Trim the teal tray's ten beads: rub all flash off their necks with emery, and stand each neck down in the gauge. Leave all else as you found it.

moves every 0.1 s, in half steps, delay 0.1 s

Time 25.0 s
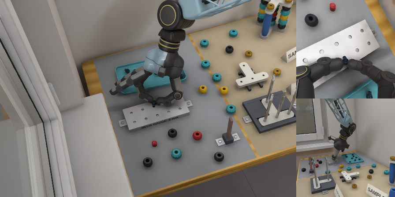C551 R491726429471587459406481527008t500483659i530625657m500514661r470625657e598604413

Ri500493506m500494496r500493506
Rt500504498i500493506m500494497r500493506
R500492500i500492506r500492506
R500476500i500492506r500492506
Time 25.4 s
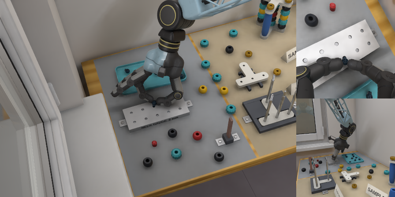C551 R491726429471587459406481527008t500483659i530617663m500513660r470617663e598604413

R500472500i500492506r500492506
Ri500492505r500492505
Ri500493505r500493505
hold
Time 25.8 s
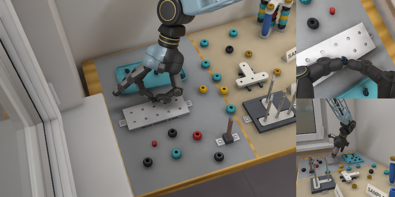C551 R491722429471587460406481527008t500483659i530608670m500513660r470607670e599602412

Ri500495503r500495503
Ri500499500r500499500
hold
R507492496497496500500t500506496i500500499m500491495r500500499
R520480490491490502500t500509494i500497501m500486492r500497501
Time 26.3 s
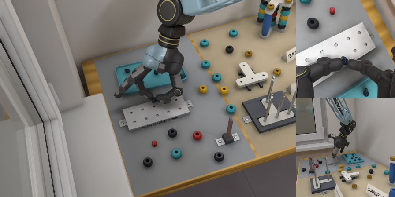C551 R491722429471587459406481527008t500483659i530605671m500513660r470605671e599602412

R542472481481482503500t500510494i500494503m500484491r500494503
R565470468470470503500i500493503r500494503
R581472459462462502500i500494503r500494503
R589470452457458501500r500495502
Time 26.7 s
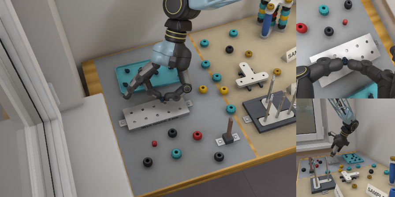C551 R501716423478578442403482513008t500483658i530598674m500513661r470599674e607607415

R593470451456456499500i500497502
R592468449456456496500
R587470451456456494500
R582472453459458491500
